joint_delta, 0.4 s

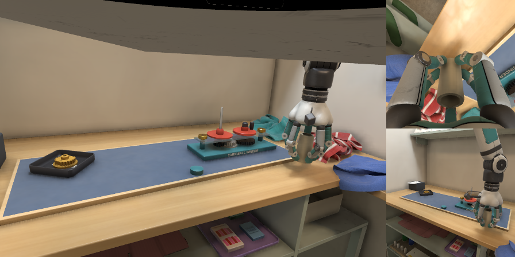R joints 19 56 96 0 28 -25, 573 -178 53, 0 0 -100, 100 9 0, 35, tips 0 -25 147, 25 -8 146, 15 21 146, -15 21 147, -24 -8 147. Torso joints 861. Camera -28 181 289, 96 -8 -27, -7 -100 5

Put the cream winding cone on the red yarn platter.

R433450499499551568485t500511495i484505492m491488492r509487493l515506492
